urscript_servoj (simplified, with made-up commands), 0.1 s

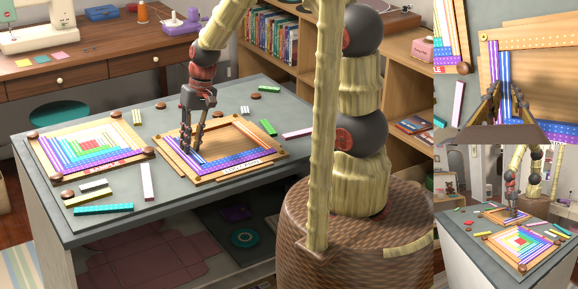R joints -4 8 36 99 20 36 -1, 538 91 45, 4 20 -98, -20 -96 -21, 24. Torso joints 209. Base. Camera -697 990 920, 68 -54 -50, -64 -77 -3
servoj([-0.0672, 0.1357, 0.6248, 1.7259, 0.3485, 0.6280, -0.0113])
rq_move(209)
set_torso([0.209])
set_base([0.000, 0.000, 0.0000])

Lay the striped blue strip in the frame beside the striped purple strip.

servoj([-0.0674, 0.1340, 0.6263, 1.7277, 0.3511, 0.6231, -0.0125])
rq_move(188)
set_base([0.000, 0.000, -0.0001])
